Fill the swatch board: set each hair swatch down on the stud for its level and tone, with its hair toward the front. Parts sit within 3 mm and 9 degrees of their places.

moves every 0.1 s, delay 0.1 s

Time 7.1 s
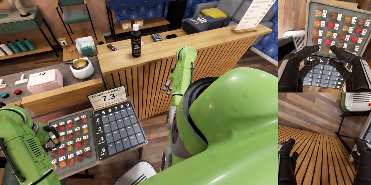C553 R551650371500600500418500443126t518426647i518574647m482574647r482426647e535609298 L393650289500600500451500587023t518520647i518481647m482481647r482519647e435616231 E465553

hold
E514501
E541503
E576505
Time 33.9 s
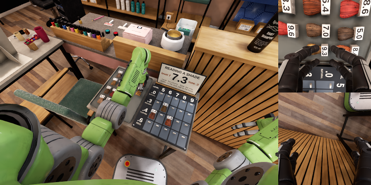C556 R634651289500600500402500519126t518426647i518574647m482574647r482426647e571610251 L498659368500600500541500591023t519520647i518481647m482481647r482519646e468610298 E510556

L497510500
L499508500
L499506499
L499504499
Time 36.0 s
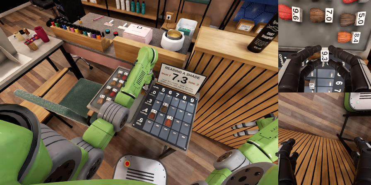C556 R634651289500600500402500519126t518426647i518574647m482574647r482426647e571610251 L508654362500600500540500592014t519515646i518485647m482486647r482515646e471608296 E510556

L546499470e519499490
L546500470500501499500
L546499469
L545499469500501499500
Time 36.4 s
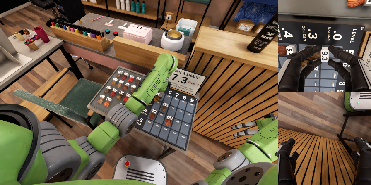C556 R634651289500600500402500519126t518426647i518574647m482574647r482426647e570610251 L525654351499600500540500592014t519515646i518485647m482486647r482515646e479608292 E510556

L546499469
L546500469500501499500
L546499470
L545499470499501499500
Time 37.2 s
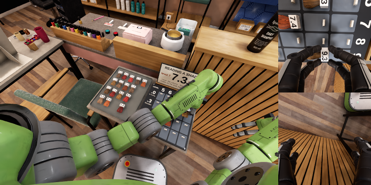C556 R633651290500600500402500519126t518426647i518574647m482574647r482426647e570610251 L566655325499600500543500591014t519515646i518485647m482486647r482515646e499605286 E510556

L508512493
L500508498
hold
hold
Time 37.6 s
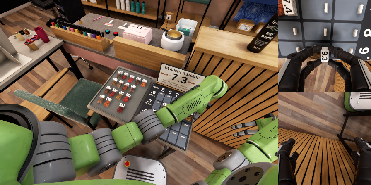C556 R633651290500600500402500519126t518426647i518574647m482574647r482426647e570610251 L570659322500600500543500591014t519515646i518485647m482486647r482515646e503606284 E510556

hold
L499501500500502499500
L499503500499503498500
L498504499
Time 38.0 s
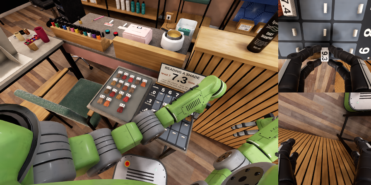C556 R633651290500600500402500519126t518426647i518574647m482574647r482426647e570610251 L570660322501600500544500590014t519515646i518485647m482486647r482515646e502606284 E510556

L498504499
L499505499
L499505499
hold
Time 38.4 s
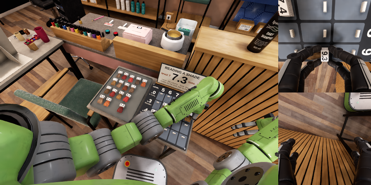C556 R634651290500600500402500519126t518426647i518574647m482574647r482426647e570610251 L570663322502600499545500589014t519515646i518485647m482486647r482515646e502608284 E510556

L499500499
L499500499
hold
Lt500499500i500503499
Li500501500m500501500r500499500
Lt500501500i500499500m500499500r500501500
Lt500501500i500498500m500498500r500502500
Lt500502500i500498500m500497500r500502500
Lt500503500i500497500m500497500r500503500
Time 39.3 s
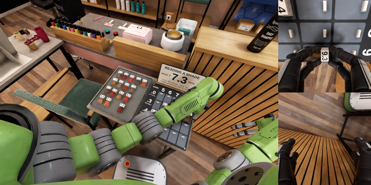C556 R634651290500600500402500519126t518426647i518574647m482574647r482426647e570610251 L570663322502600499545500589016t519516647i518484647m482485647r482517646e502608284 E510556

Lr500502500
Li500497500m500497500r500501500
L499498500i500498500
L499492499
L497485501
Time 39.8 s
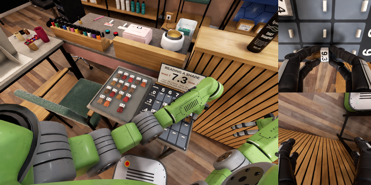C556 R633651290500600500402500519126t518426647i518574647m482574647r482426647e570610251 L570663322502600499545500589022t519519647i518481647m482482647r482519646e502608284 E510556

L488481510r500501500
L476483522500499500500
L466489532500498501500
L461496537500498501500
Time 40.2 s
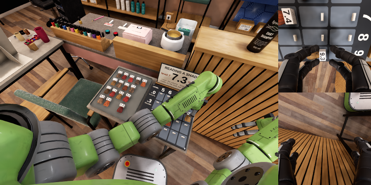C556 R633651290500600500402500519126t518426647i518574647m482574647r482426647e570610251 L565656327502600499544500590023t519519647i518480647m482480647r482519646e499607286 E510556

L460499539500498501500
L460500539500498501500
L460499539501498501500
L459500538501498501500
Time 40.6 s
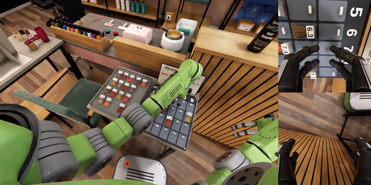C556 R634651289500600500402500519126t518426647i518574647m482574647r482426647e570610251 L549655343501600499542500591023t519519647i518480647m482480647r482519646e492607293 E510556

L459499538501498500500
L459499539500498500500
L459499540500497501500
L459499539
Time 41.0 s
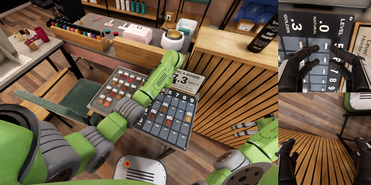C556 R634651289500600500402500519126t518426647i518574647m482574647r482426647e570610251 L532656360501600499539500592023t519519647i518480647m482480647r482519646e485606300 E510556

L459499538501498500500
L460499538501498500500
L464501535501498501500
L469504529501498501500
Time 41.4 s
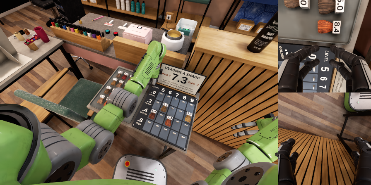C556 R634651289500600500402500519126t518426647i518574647m482574647r482426647e570610251 L516656376501600499536501593023t519519647i518480647m482480647r482519646e479602309 E510556

L479507519501498500500
L488508510
L495506502501499500500
L498502500
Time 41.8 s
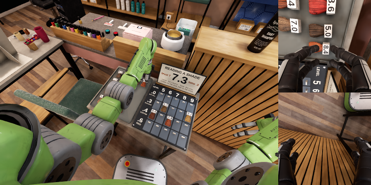C556 R634651289500600500402500518126t518426647i518574647m482574647r482426647e571610250 L507659385500600499534501594023t519519647i518480647m482480647r482519646e476601315 E510556

hold
hold
L499503500500502500500
L498507501500503500500
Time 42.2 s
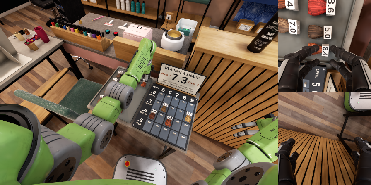C556 R634651289500600500402500519126t518426647i518574647m482574647r482426647e571610251 L506659386500600500533500594023t519519647i518480647m482480647r482519646e475601315 E510556

L498509501
L499508500
L499506499
L499504499
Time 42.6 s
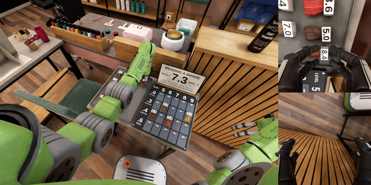C556 R634651289500600500402500519126t518426647i518574647m482574647r482426647e571610250 L506663386500600500536500593023t519519647i518480647m482480647r482519646e475602316 E510556

hold
hold
hold
Lt500495500i500505500m500505500r500496500
hold
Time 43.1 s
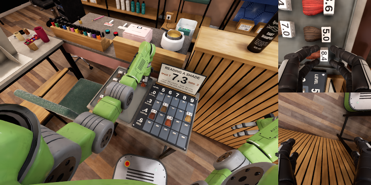C556 R634651289500600500402500519126t518426647i518574647m482574647r482426647e571610250 L506664387500600500536500593023t519519647i518480647m482480647r482519646e475602316 E510556

Li500505500m500505500r500496500
Lt500498499i500504499m500504499r500497499
L499495499t500498499
L499488499
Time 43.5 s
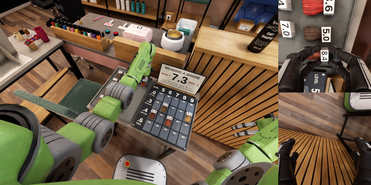C556 R634651289500600500402500519126t518426647i518574647m482574647r482426647e571610250 L506664387500600500536500593015t519515647i518484647m482485647r482516646e475602316 E510556

L502480493
L508475483
L516478470
L523487459500501500500
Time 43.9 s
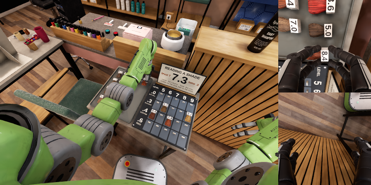C556 R634651289500600500402500518126t518426647i518574647m482574647r482426647e571610250 L508657383500600500536500593014t519515646i518485647m482486646r482515646e476601313 E510556

L527496452
L529500449499502500500
L529500450
L529500450499502501500
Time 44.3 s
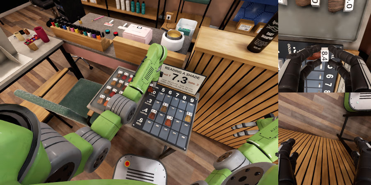C556 R634651289500600500402500519126t518426647i518574647m482574647r482426647e571610251 L519654365501600501537499593014t519515646i518485647m482486646r482515646e478607301 E510556

Re501501501 L529500449e507502473
L529500449499502500500
L529500450
L528501450499502500500
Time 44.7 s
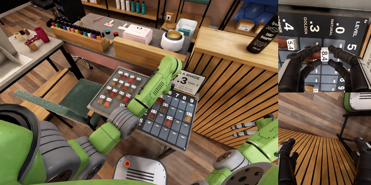C556 R634652289500600500402500518126t518426647i518574647m482574647r482426647e571611251 L531655345500600501539499592014t519515646i518485647m482486646r482515646e480610289 E510556

L528500450499502500500
L528499450499502500500
L526502454
L523506459499501499500
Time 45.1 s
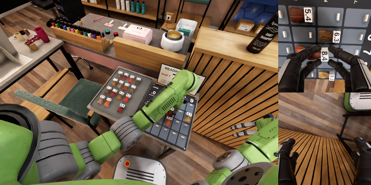C556 R634652290500600500402500518126t518426647i518574647m482574647r482426647e571611251 L543655324500600501542500591014t519515646i518485647m482486646r482515646e483612280 E510556

L517511470
L508513484
L502511494
L499505498500501500500
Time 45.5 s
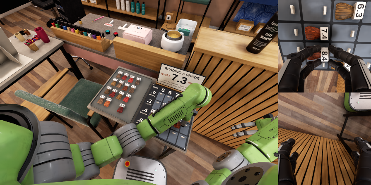C556 R634652290500600500402500519126t518426647i518574647m482574647r482426647e570611251 L551659312500600500542500591014t519515646i518485647m482486646r482515646e485615275 E510556

hold
hold
hold
L499501499500501499500
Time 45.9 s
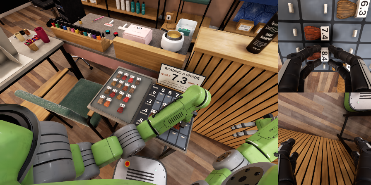C556 R634652290500600500402500518126t518426647i518574647m482574647r482426647e570611251 L551660311500600500543500590014t519515646i518485647m482486646r482515646e485616275 E510556

L499503499499502498500
L498505500499502499500
L498505500
L499505499
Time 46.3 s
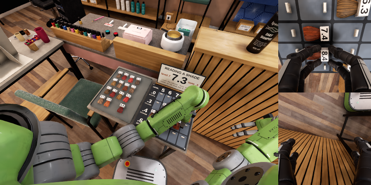C556 R634652290500600500402500519126t518426647i518574647m482574647r482426647e570611251 L551662311501600499545500589014t519515646i518485647m482486646r482515646e485617275 E510556

L499504499
L499503499
hold
hold
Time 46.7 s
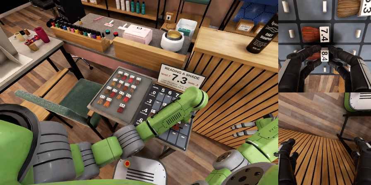C556 R634652290500600500402500519126t518426647i518574647m482574647r482426647e570611251 L551664311501600499545500589014t519515646i518485647m482486646r482515646e485618274 E510556

Li500502499m500501500r500499500
Lt500499500i500501500r500499500
Lt500501500i500499500m500499500r500501500
Lt500502500i500498500
Lt500502500i500498500m500498500r500502500
Lt500503500i500497500m500497500r500503500
Lm500496500
Lt500502500i500498500r500501500
L499498499r500501500
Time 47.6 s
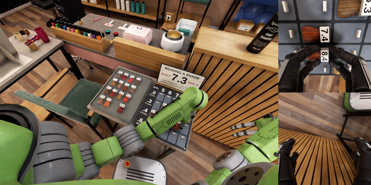C556 R634652290500600500402500519126t518426647i518574647m482574647r482426647e570611251 L551664311501600499545500589021t519518647i518482647m482483647r482518646e485618274 E510556

L499492499
L497486501
L487482507
L475482514r500500501
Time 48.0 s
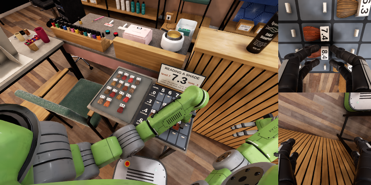C556 R634652290500600500402500519126t518426647i518574647m482574647r482426647e570611251 L550661311501600499545500589023t519519647i518481647m482481647r482519646e485617275 E510556

L464488521
L456496525500501500500
L453500527
L453500528501501501500
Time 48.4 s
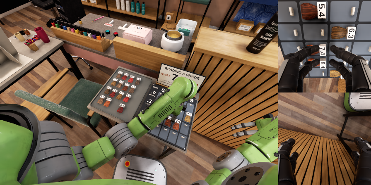C556 R634652290500600500402500518126t518426647i518574647m482574647r482426647e570611251 L537656319502600499546500589023t519519647i518481647m482481647r482519647e477615275 E510556

L453500528501502501500
L453500528
L453499528500501501500
L453499528500502501500
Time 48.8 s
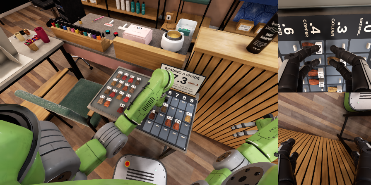C556 R634652290500600500402500519126t518426647i518574647m482574647r482426647e571611251 L518656331502600500548499588023t519519647i518481647m482481647r482519647e468615276 E510556

L453500528
L452500527501501501500
L452500527501501502500
L454500527501502501500
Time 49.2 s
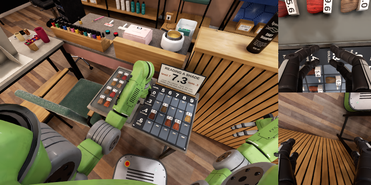C556 R634652290500600500402500519126t518426647i518574647m482574647r482426647e571611251 L499656343502600499549500587023t519519647i518481647m482481647r482519647e462614278 E510556

L459502524
L466505520500501501500
L477508513
L488509506501501501500
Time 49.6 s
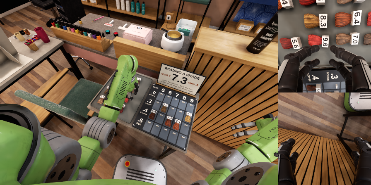C556 R634652290500600500402500519126t518426647i518574647m482574647r482426647e571611251 L482658354501600499551500586023t519519647i518481647m482481647r482519647e458613283 E510556

L495506501
hold
hold
hold
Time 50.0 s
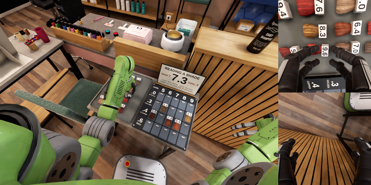C556 R634652289500600500402500519126t518426647i518574647m482574647r482426647e571611251 L479660355500600500552500585023t519519647i518481647m482481647r482519647e457614283 E510556

L499504501
L499508501
L498509501
L499508500
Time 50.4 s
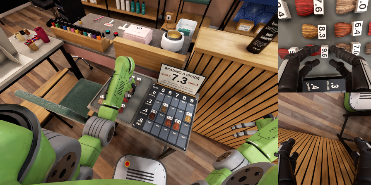C556 R634652290500600500402500519126t518426647i518574647m482574647r482426647e571611251 L479661356500600500552500585023t519519647i518481647m482481647r482519647e457615284 E510556

L499506499
L499504499
L499502499
hold
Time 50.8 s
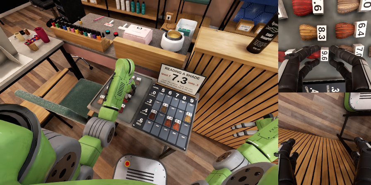C556 R634652289500600500402500518126t518426647i518574647m482574647r482426647e571611251 L478665356500600500552500585023t519519647i518481647m482481647r482519647e457617283 E510556

hold
hold
Lt500496500i500504500m500504500r500495500
Lt500495500i500505500m500505500
Lt500498500i500502500m500502500r500498500
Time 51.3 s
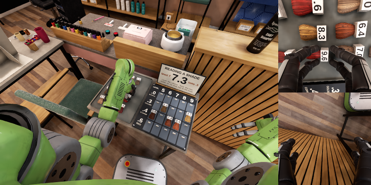C556 R634652289500600500402500519126t518426647i518574647m482574647r482426647e571611251 L478665356500600500552500585021t519518647i518481647m482481647r482518647e457617283 E510556

Lt500498499i500504499m500504499r500495498
L499497499t500498499
L499490499i500504499
L502482497m500503499
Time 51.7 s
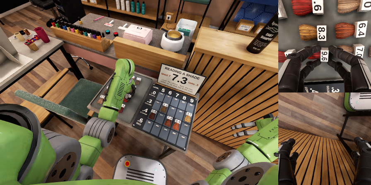C556 R634652289500600500402500519126t518426647i518574647m482574647r482426647e571611251 L478665356500600500552500585015t519515646i518485647m482485646r482514646e457617283 E510556

L511476489
L522476480
L533485470
L540495464
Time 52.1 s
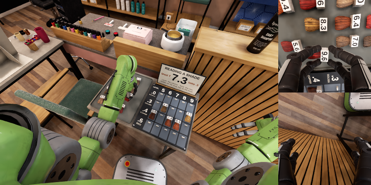C556 R634652289500600500402500519126t518426647i518574647m482574647r482426647e571611251 L483656352500600501552499585014t519515646i518485646m482485646r482514646e458613281 E510556

L543499462499499500500
L543500462499498499500
L543500462499498499500
L542500461499498499500
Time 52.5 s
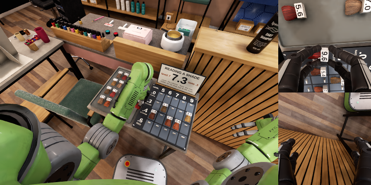C556 R634652290500600500402500519126t518426647i518574647m482574647r482426647e571611251 L501655337500600501551500586014t519515646i518485647m482485646r482514646e461614274 E510556

L542500461499498500500
L543500461500497500500
L543499462500497499500
L543499462
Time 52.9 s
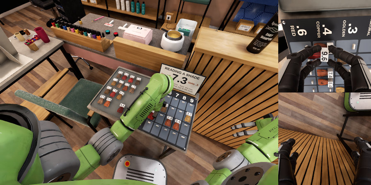C556 R634652290500600500402500519126t518426647i518574647m482574647r482426647e571611251 L519655321499600501548500588014t519515646i518485647m482485646r482514646e466616270 E510556

L543499462499498499500
L543500462499498499500
L542500462499498499500
L541500463500498499500
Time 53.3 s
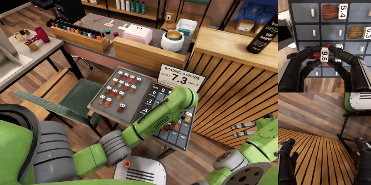C556 R634652290500600500402500519126t518426647i518574647m482574647r482426647e571611251 L537655305499600500545500589014t519515646i518485647m482485646r482514646e474617268 E510556

L537504467
L529509474500499499500
L516512484
L506512494
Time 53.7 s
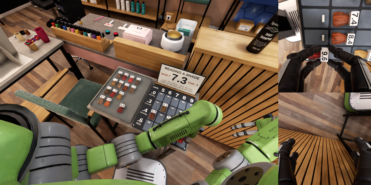C556 R634652290500600500402500519126t518426647i518574647m482574647r482426647e570611251 L552657292499600501543500590014t519515646i518485646m482485646r482514646e484618267 E510556

hold
L499501500
hold
L499500499
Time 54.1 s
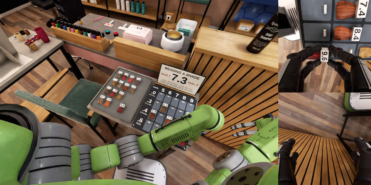C556 R634652290500600500402500518126t518426647i518574647m482574647r482426647e570611251 L554660290499600500543500590014t519515646i518485647m482485646r482514646e484620266 E510556

L499500499499500499500
L499502499498498500500
L499504499497498500500
L499505500
